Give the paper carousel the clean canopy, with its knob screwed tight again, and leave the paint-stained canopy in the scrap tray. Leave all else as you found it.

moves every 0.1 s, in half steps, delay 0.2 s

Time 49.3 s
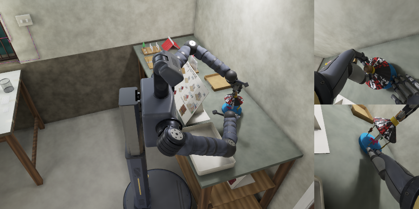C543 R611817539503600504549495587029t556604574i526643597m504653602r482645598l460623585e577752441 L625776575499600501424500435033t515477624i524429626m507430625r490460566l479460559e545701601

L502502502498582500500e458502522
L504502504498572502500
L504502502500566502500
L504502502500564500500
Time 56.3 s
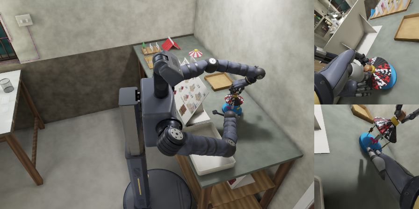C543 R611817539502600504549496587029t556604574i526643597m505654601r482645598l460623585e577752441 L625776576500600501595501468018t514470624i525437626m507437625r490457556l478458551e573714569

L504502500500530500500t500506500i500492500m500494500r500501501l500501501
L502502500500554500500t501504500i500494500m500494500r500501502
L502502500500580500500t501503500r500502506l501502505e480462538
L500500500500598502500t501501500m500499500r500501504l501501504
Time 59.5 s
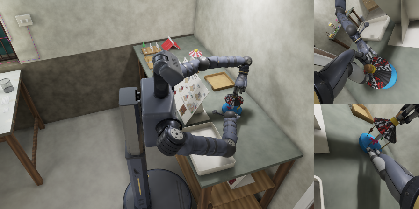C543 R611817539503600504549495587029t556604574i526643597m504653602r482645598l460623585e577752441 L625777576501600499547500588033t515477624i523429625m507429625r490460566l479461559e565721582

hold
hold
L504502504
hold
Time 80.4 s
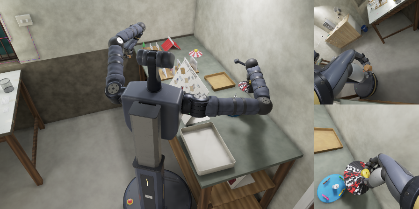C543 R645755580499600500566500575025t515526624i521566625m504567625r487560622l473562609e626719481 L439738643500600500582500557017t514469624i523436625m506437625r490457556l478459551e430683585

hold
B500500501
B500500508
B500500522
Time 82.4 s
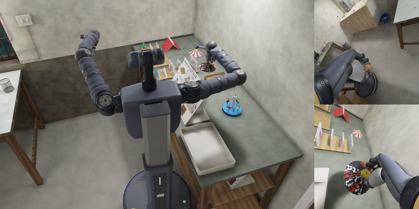C543 R586754640500600501528499596025t515526624i521566625m504566625r487560622l473562609e610719544 L372737612500600500551500586017t514469624i523436625m506437625r490457556l478459551e388682554

R498500500 L498500498
hold
hold
hold
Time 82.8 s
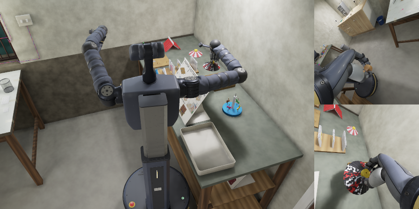C543 R593757647500600499533501594025t515526624i521566625m504566625r487560622l473562609e612719545 L379739630499600498555502583017t514469624i523436625m506437625r490457556l478459551e392683570

hold
hold
Lt503484495m500508497
hold
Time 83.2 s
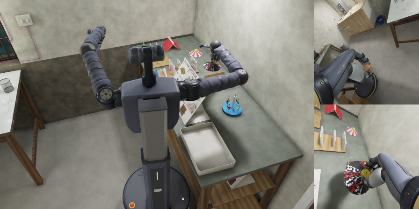C543 R593755643500600500533500594025t515526624i521566625m504566625r487560622l473562609e612719545 L378737625500600500555500583017t514469624i523436625m506437625r490457556l478459551e391682569

hold
hold
R507510505
R514526514
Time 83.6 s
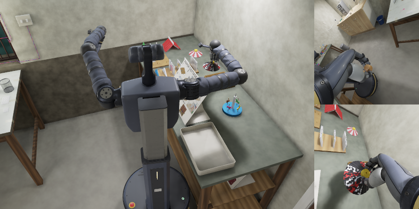C543 R593755643500600500533500594025t515526624i521566625m504566625r487560622l473562609e612719545 L378738626500600500555500583017t515469624i523436625m506437625r490457556l478459551e391683569

R524540518
R532550519500502500500
R543562522
R548572529502502500500
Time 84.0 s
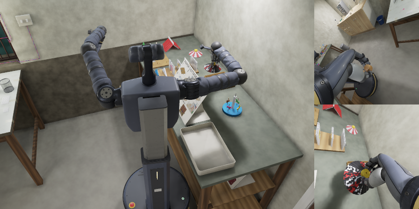C543 R597761647500600500533500594025t515526624i521566625m504566625r487560622l473562609e612720546 L378738627500600499555501583017t515469624i523436625m506437625r490457556l478459551e391683569

R554576534502504500500 Lt500483495
R554574534
R550566530
R547560527500502498500
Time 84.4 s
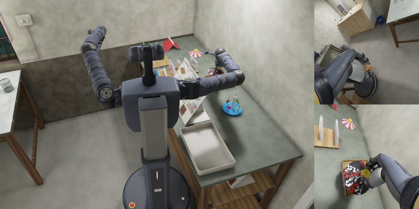C543 R607777653500600500535500594025t515526624i521566625m504566625r487560622l473562609e610724549 L378738626500600500555500583017t515469624i523436625m506437625r490457556l478459551e391683569

R537550522
R526544516502502500500
R515532508502502500500
R508522503
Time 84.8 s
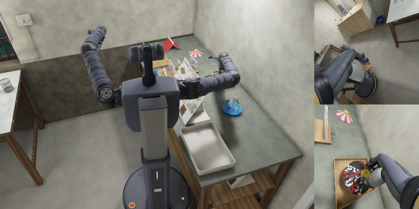C543 R616789658500600500536500593025t515526624i521566625m504566625r487560622l473562609e606729555 L378738626500600500555500583017t514469624i523436625m506437625r490457556l478459551e391683569

hold
R500502500
hold
hold
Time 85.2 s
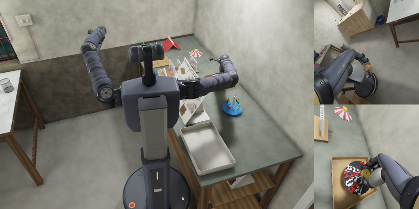C543 R618793659500600500537500593025t515526624i521566625m504566625r487560622l473562609e604731557 L378738626500600500555500583017t514469624i523436625m506437625r490457556l478459551e391683569

hold
R500506500
R500514500
R498524502
R500532502
R500536502
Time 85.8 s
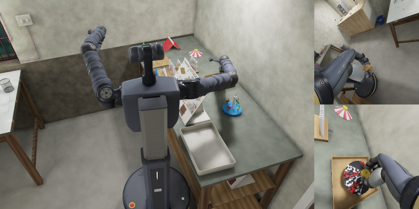C543 R618795659500600500537500593025t515526624i521566625m504566625r487560622l473562609e604732557 L378738626500600500555501583017t514469624i523436625m506437625r490457556l478459551e391683569

R500536502
R500528500
R500520500
R498512500
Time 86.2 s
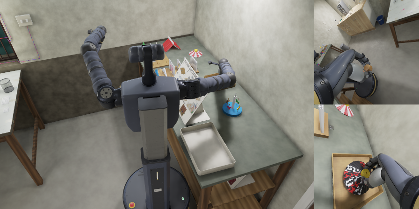C543 R618803660500600500537500593025t515526624i521566625m504566625r487560622l473562609e602735559 L378738626500600500555501583017t514469624i523436625m506437625r490457556l478459551e391683569

R498508500
hold
hold
hold
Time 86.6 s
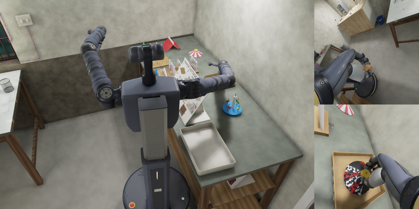C543 R618805660500600501537499593025t515526624i521566625m504566625r487560622l473562609e601736560 L378738626500600500555500583017t514469624i523436625m506437625r490457556l478459551e391683569

Rt500506499i500496499m500497499
R502500500498498500500t500501500i500501500m500500501
Rt500499500i500502500m500502500r500502500l500502500
R500496500500500500500t500498500i500503500m500503500r500503500l500503500
R500486500t500497500i500504500m500504500r500505500l500505500
R500474498t500493500i500508500m500508500r500510500l500511500
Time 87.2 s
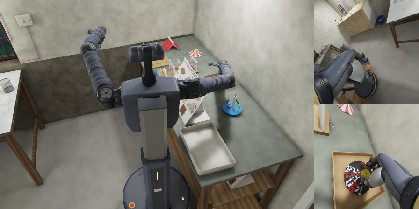C543 R618805660500600500536500593027t515524624i521567625m504567625r487561622l473563609e601736560 L378738626500600500555500583017t514469624i523436625m506437625r490457556l478459551e391683569

R500454498t500485500i500515500m500516500r500517501l500522500
R498434500t500481500i500520500m500519500r500522501l499524499
R500412500m500515500l500517498
R500398500i500508500r500512499
